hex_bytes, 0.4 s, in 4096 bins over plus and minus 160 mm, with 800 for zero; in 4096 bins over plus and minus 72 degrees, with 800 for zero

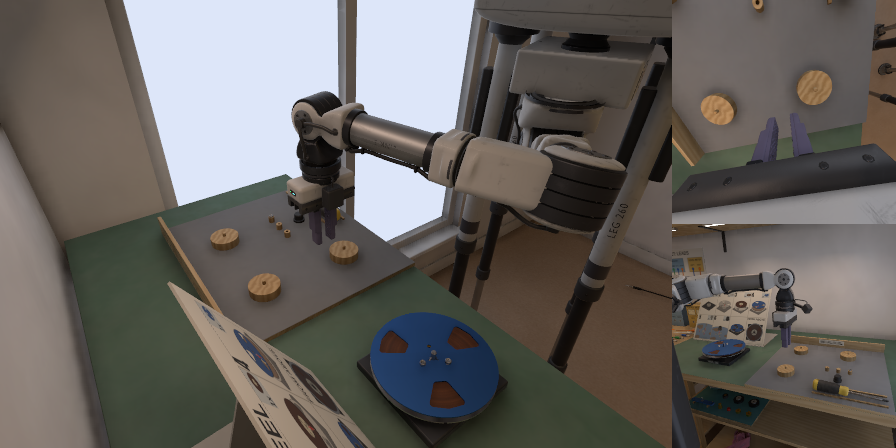R -29 421 610, 1 100 0, 82 -1 58, 18. Camera 520, -1 55 84, 100 1 0

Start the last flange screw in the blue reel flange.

CDE7FC8128027FD7E9D52
